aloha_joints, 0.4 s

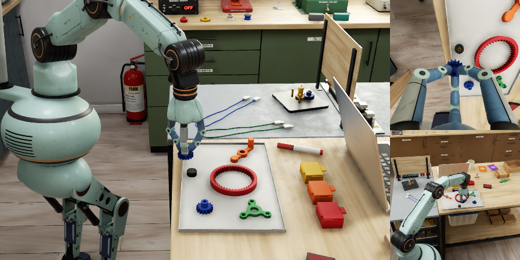R joints 113 55 56 8 72 -16, -270 -615 983, -1 0 -100, -16 -99 0, 12, tips 0 -16 145, 11 6 144, -12 7 145. Torso joints 262. Base. Camera -1219 -1092 1621, 79 38 -48, 43 -90 0
[1.965, 0.964, 0.981, 0.140, 1.251, -0.278, 0.08, 0.000, -0.016, 0.145, 0.011, 0.006, 0.144, -0.012, 0.007, 0.145, 0.262, 0.000, 0.000, 0.000]

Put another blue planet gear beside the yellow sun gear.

[1.965, 0.956, 0.993, 0.139, 1.251, -0.277, 0.00, 0.000, -0.006, 0.140, 0.001, 0.000, 0.139, -0.002, 0.000, 0.139, 0.262, 0.000, 0.000, 0.000]
